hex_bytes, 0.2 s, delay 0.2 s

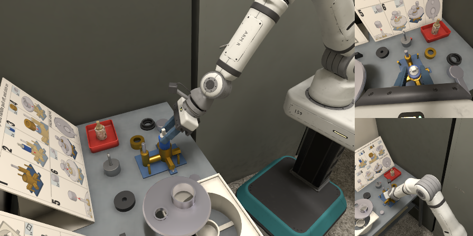R -54 525 569, -67 74 -5, -9 -1 100, 33. Base. Camera 633, -2 63 78, 100 3 0

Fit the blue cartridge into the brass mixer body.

800800800800800800FFF800800800
